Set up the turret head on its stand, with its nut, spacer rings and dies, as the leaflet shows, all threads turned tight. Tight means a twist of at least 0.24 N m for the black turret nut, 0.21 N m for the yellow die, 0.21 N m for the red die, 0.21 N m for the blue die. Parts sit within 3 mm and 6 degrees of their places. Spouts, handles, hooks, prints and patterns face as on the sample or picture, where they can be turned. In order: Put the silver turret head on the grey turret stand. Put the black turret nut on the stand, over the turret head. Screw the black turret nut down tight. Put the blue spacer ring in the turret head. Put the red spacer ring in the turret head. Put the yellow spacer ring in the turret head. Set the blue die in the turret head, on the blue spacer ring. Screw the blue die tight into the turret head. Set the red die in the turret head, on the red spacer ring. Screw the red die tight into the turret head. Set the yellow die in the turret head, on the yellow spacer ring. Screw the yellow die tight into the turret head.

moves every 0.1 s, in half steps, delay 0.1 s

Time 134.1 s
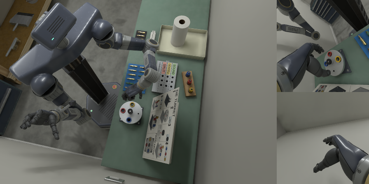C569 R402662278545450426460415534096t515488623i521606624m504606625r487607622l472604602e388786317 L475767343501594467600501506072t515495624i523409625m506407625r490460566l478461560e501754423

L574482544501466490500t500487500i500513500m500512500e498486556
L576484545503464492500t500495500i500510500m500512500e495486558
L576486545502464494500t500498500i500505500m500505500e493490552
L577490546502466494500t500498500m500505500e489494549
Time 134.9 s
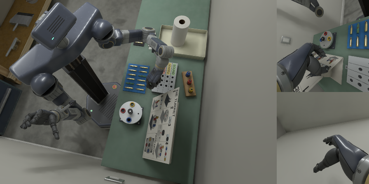C569 R402661278545450426460415534096t515488623i521606624m504606625r487607622l472604602e388786317 L510762363524594476582493556039t515480624i523427625m506425625r490460565l479461559e497751446

L580510544501464504500t500502501i500498501m500500501r500500501l500500501
L578514544500466506500m500499500
L576518543502466507500e493496514
L574522542503466510500m500499500e496494511
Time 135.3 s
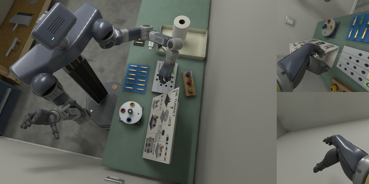C569 R402661278545450426460415534096t515488623i521606624m504606625r487607622l472604602e388786317 L529765374525595483564497576039t515480625i523426626m506426625r490460566l479461560e494752452

L572526542502466511500e500494506
L571528539502466511500e504494501
L571530539502468511500e508492496
L570532537502468513500e510490491
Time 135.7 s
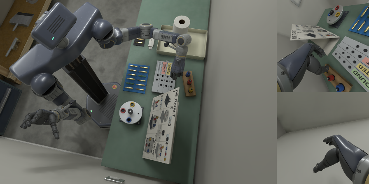C569 R402661278545450426460415534096t515488623i521606624m504606625r487607622l472604602e388786317 L545772383519598491542500591041t515481625i523426626m506426625r490460566l479461560e494750453

L568532536504468514500e513486486
L566532535504468514500e518482483
L562534536504470514500
L557536532504472514500
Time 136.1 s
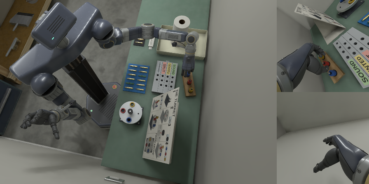C569 R402662278545450426460415534096t515488623i521606624m504606625r487607622l472604602e388786317 L561780392509600497519502598041t515481625i523426626m506426625r490460566l479461560e497747451

L548536527504474512500
L530532517504482508500
L514522509503490503500
L503510503
